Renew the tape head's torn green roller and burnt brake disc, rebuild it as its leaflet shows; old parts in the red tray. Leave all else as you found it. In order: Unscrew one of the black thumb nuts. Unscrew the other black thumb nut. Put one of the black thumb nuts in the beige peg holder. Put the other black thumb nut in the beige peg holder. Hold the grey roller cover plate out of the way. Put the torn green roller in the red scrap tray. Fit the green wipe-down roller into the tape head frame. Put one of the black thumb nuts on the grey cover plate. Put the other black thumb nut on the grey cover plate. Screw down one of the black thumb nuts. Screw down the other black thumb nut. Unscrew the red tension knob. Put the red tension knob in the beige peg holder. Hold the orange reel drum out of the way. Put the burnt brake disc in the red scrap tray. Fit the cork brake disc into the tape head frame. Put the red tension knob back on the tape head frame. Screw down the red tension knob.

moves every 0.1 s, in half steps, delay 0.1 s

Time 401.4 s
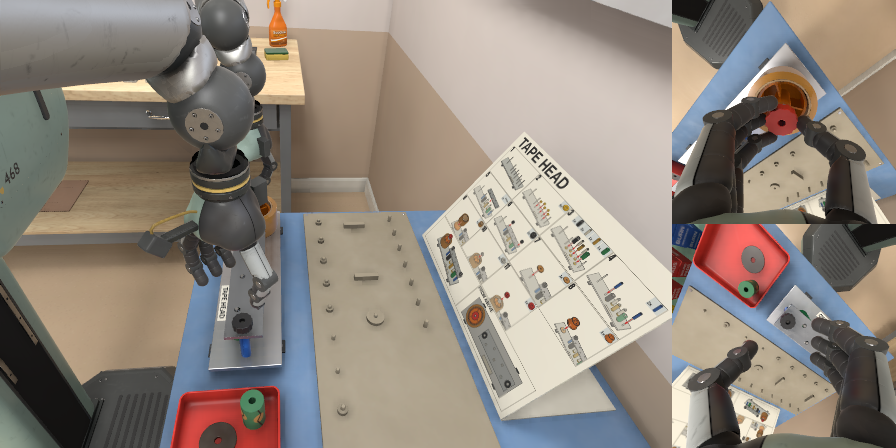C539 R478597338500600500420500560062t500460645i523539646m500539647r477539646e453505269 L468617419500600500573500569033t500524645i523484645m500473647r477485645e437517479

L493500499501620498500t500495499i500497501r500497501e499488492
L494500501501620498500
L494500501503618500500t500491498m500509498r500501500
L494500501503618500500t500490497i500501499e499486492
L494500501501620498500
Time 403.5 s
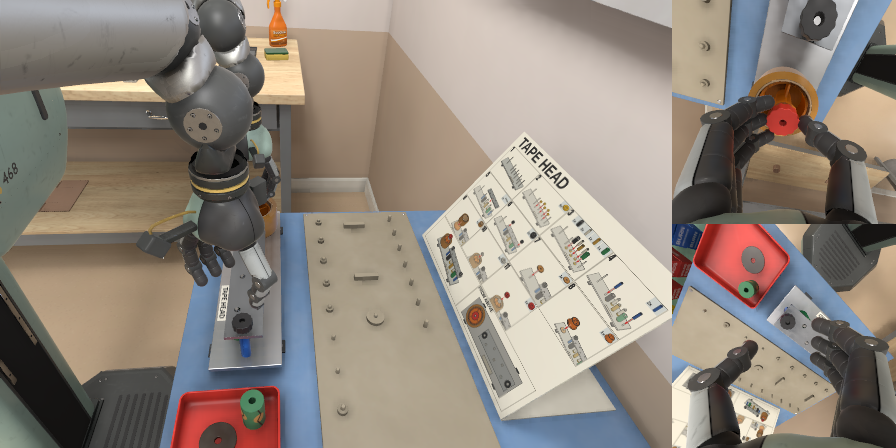C539 R478597337500600500420500560062t500460645i523539646m500539647r477539646e453505269 L467617418500600500407500464033t500525645i523481646m500474647r477482646e435505473

L499500502500450500500t500501500i500498500r500498500
L499500502500410500500t500501500m500499500e505508504
L498498499500390500500t500501500i500498500m500498500r500498500
L498498499500384500500t500503500i500496500m500496500r500496500
L498498499500386500500t500504500i500495500r500495500e504514508
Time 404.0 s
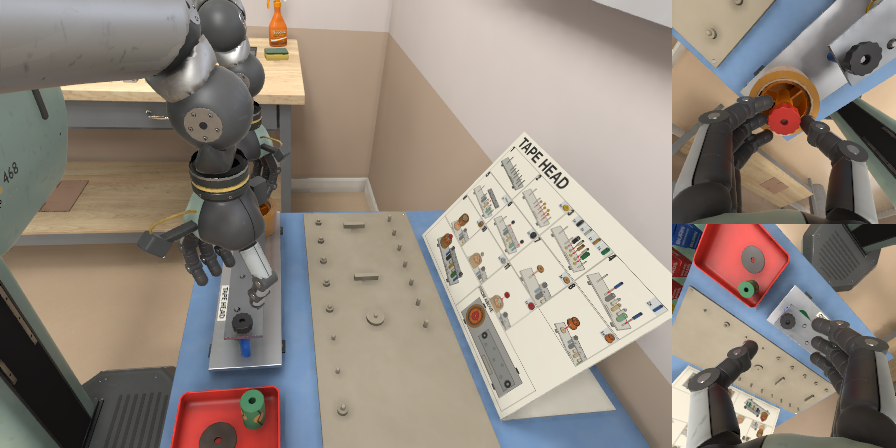C539 R478597338500600500420500560062t500460645i523539646m500539647r477539646e453505269 L467617419500600500449500414038t500528645i523479646m500472647r477480646e435507474

L497498500499386502500i500496500m500498500r500496500
L497498500499386502500m500501500e504512508
L497500500500386500500t500500499i500497501r500496501
L497500500500388500500r500496501
L498500499500386500500e505512507
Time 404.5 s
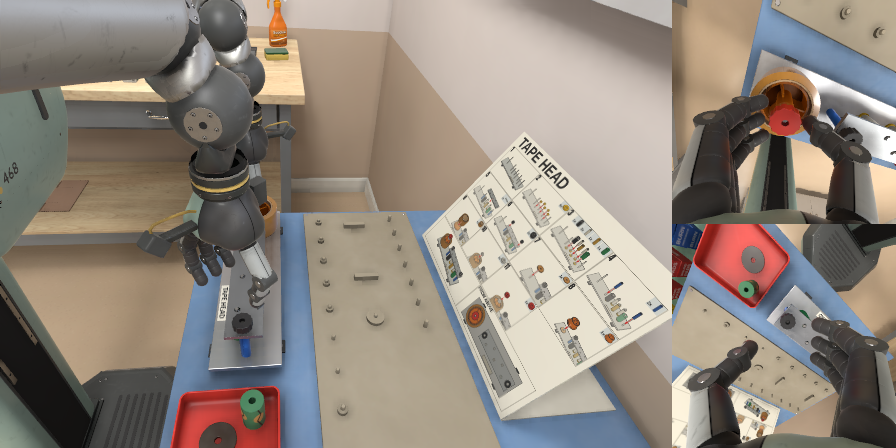C539 R478597337500600500420500560062t500460645i523539646m500539647r477539646e453505269 L467617419500600500552500414042t500531645i523474646m500470647r477475646e436511476

L500498500500386500500r500498500
L497498500500384500500i500499500e505510504
L497498500499388502500r500499500
L497498500499386502500e503512505
L498500499499384502500
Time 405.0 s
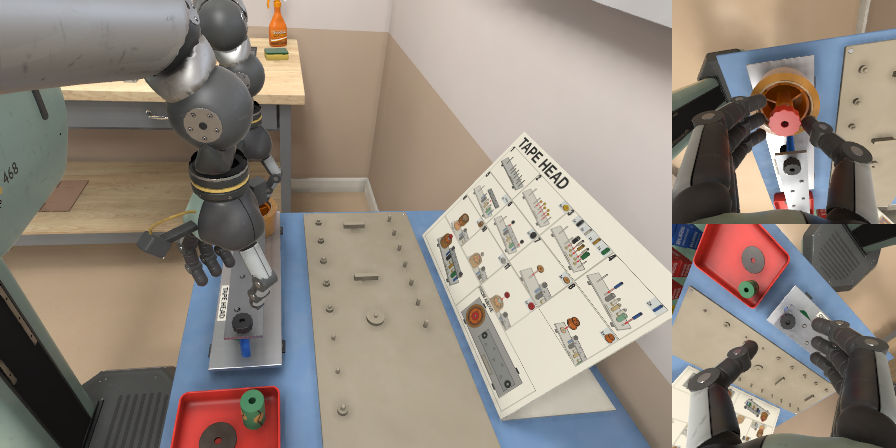C539 R478597337500600500420500560062t500460645i523539646m500539647r477539646e453505269 L467617419500600500600500503041t500530645i523472647m500471647r477472646e437514478

L498500499500386500500
L497498500500386500500e503510503
L497498500499386502500
L497498500499386502500e503510503
L497498500499386502500
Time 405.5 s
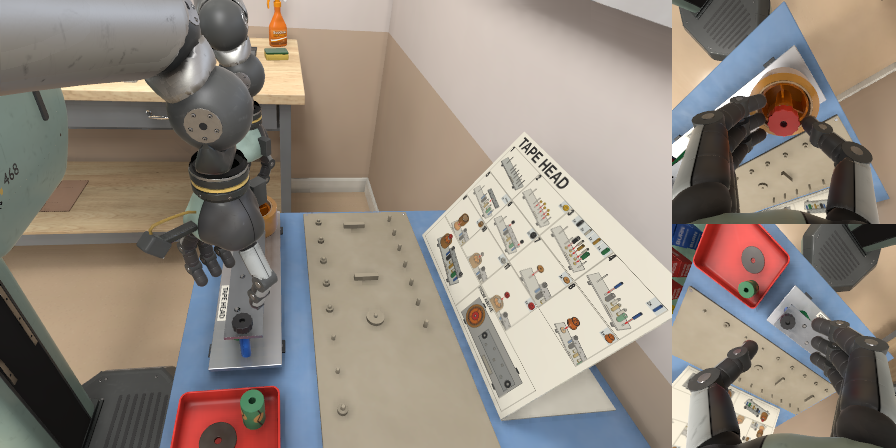C539 R478597337500600500420500560062t500460645i523539646m500539647r477539646e453505269 L467617419500600500545500589041t500530645i523472647m500471647r477472646e437517480

L498498499500386500500
L497500500500388500500e506512502
L498500499499386502500
L500498500499386502500e503508503
L497498500500386500500
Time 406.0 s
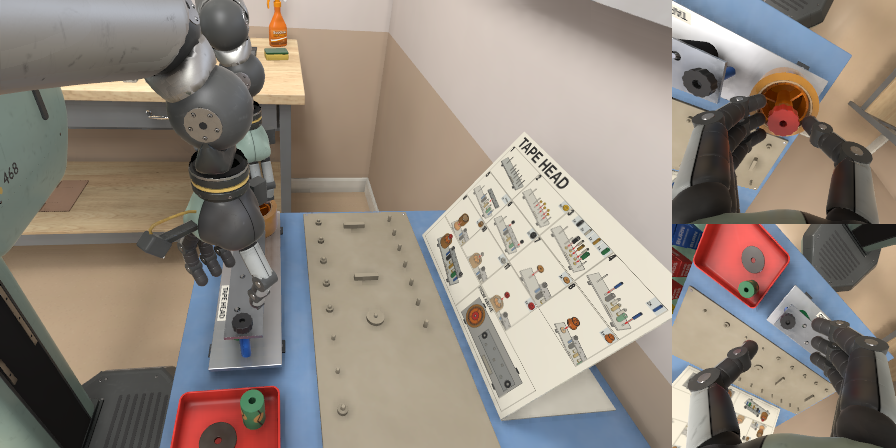C539 R478597337500600500420500560062t500460645i523539646m500539647r477539646e453505269 L467617418500600500444500583041t500530645i523472647m500471647r477472646e438520481

L497498500500392500500
L497500500499432502500e502506501
L497500500500476500500
L498498499
hold
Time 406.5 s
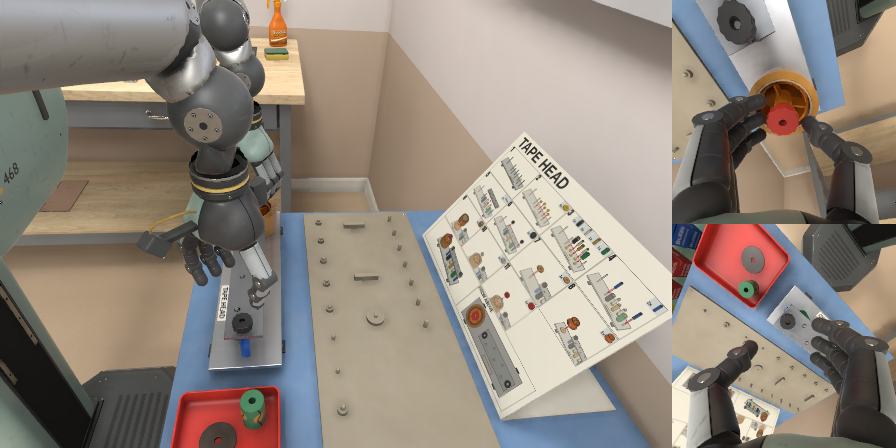C539 R478597338500600500420500560062t500460645i523539646m500539647r477539646e453505269 L467618419500600500406500534041t500530645i523472647m500471647r477472646e439522481

hold
hold
L497498500500502500500t500497500i500504499m500504499r500503500
L497498500500504500500t500496500i500505499m500506499r500505500
L497498500500506500500i500505500m500505500
L497500500500514500500t500496500i500504500m500499500r500505500
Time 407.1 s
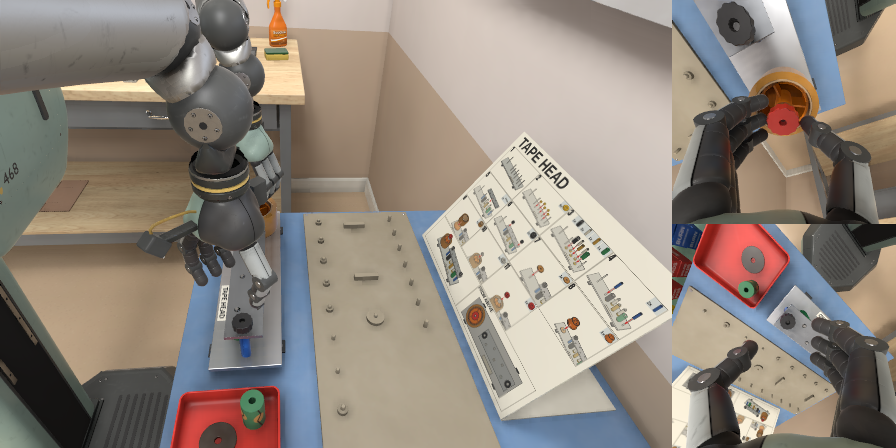C539 R478597337500600500420500560062t500460645i523539646m500539647r477539646e453505269 L467617419500600500407500536036t500528645i523475646m500474646r477475646e439522481

L497500500500550500500t500496500i500504500m500499500r500505500
L497498500500586500500t500496500i500504500
L498498499501604498500i500501500m500503500r500501500e498488496
L500498500500608497500t500490497i500504499m500508499r500504499
L498498499501610498500t500482493i500507497m500513497r500507497
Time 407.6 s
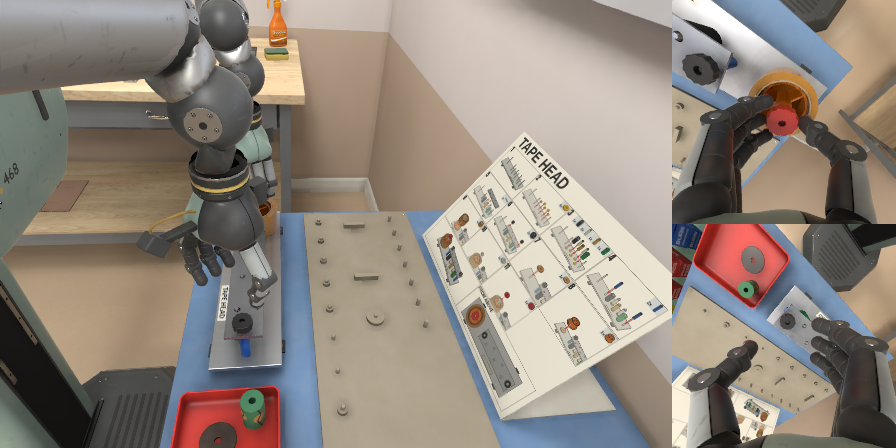C539 R478597338500600500420500560062t500460645i523539646m500539647r477539646e453505269 L467617419500600500449500586035t500525645i523479646m500472647r477480646e438521481

L498500499501608498500t500480492i500508497m500513496r500508497e501488493
L500498497500608500500t500480492i500508498m500515496r500508498
L498498496500610500500t500481493m500516496r500506499
L497498497501608498500i500503500r500505499e499488492
L495498496501608498500i500501500m500517496
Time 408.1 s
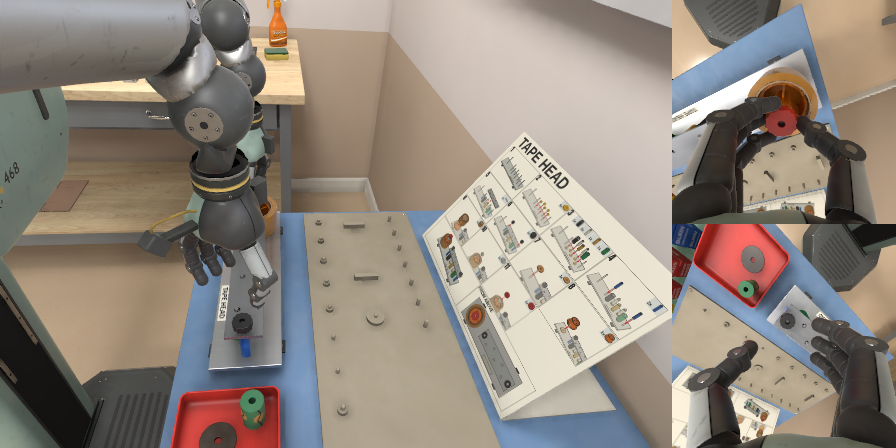C539 R478597338500600500420500560062t500460645i523539646m500539647r477539646e453505269 L468618419500600500545500589032t500523644i523488644m500473647r477485645e438518480

L495498496501610498500
L494498498501608498500e499488492
L493498497501610498500
L493498497501610498500t500482493i500499500m500515496r500503499
L493498499502610501500e500488490
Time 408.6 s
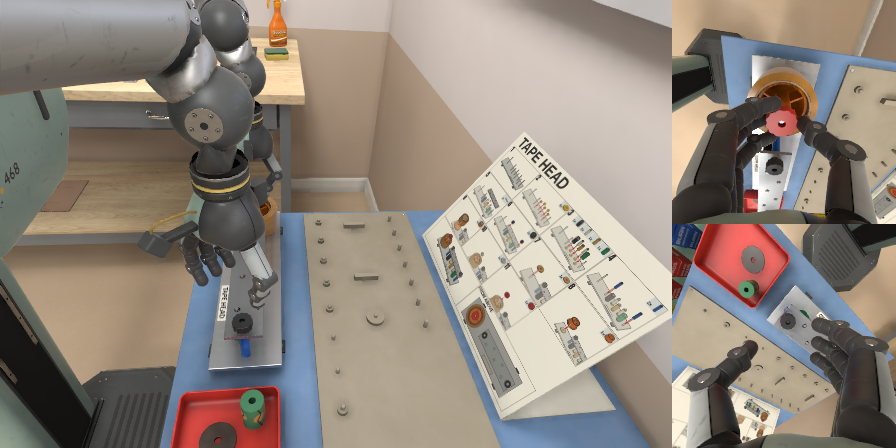C539 R478597337500600500420500560062t500460645i523539646m500539647r477539646e453505269 L468618419501600500600499508032t500523644i523488644m500473647r477486645e437515478

L493498499503606500500t500483494r500502499
L492498501501594498500
L492498501500576500500
L493500502500568500500e498492496
L493500502500568500500
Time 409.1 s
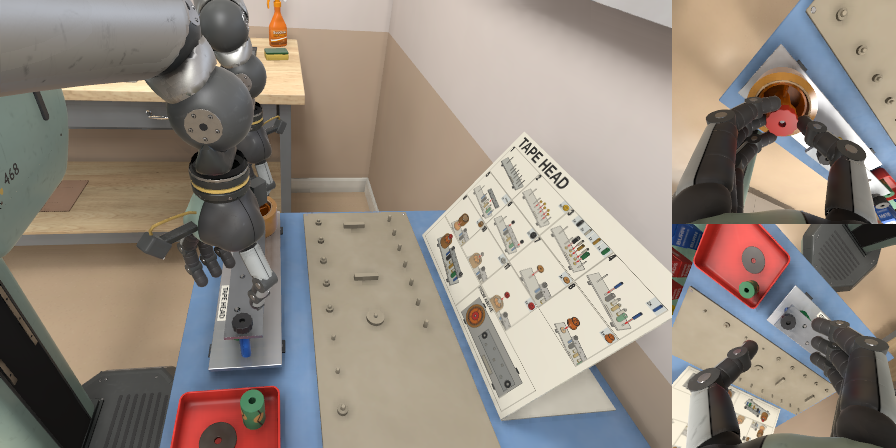C539 R478597337500600500420500560062t500460645i523539646m500539647r477539646e453505269 L468618418500600500571500430032t500523644i523488644m500473647r477485645e437512477

L492498504501566498500
L492498504501566498500
L493500505500568500500e498492496
L493498505500568500500e498490493
L493498505500568500500e498492496
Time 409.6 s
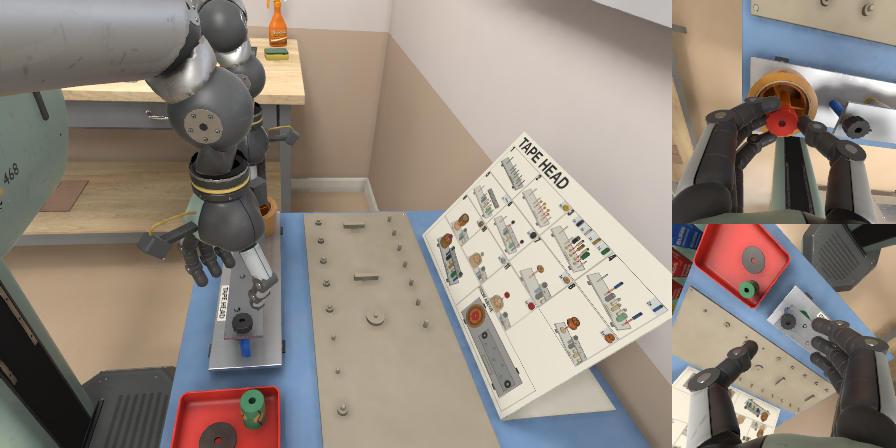C539 R478597337500600500420500560062t500460645i523539646m500539647r477539646e453505269 L468618418500600500516500401032t500523645i523487644m500473647r477486645e436510475

L495500506500564500500e498496496
L496498505500548500500
L496498505501532498500
L499500502500490500500t500482493i500503499m500515496r500501500
hold
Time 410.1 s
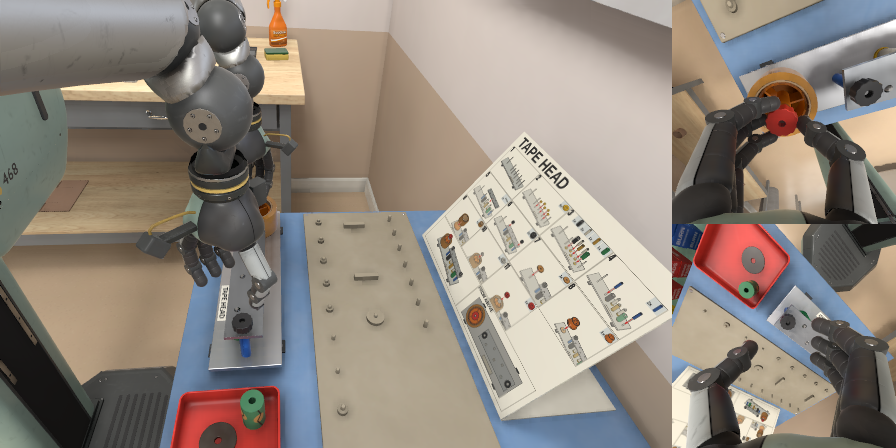C539 R478597337500600500420500560062t500460645i523539646m500539647r477539646e453505269 L467618418500600500474500403032t500523644i523487644m500473647r477487644e436508474

hold
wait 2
R497492500t500497500i500503500m500502500r500503500 Lt500489497i500501500m500510498
R497486500t500493500i500506500m500506500r500506500 L497500503500498500500t500498500i500501500m500502500r500501500
R499484502t500490500i500509500m500509500r500509500 Lt500501500i500499500m500499500r500499500
R499484502t500488500i500511500m500511500r500511500 L497498503
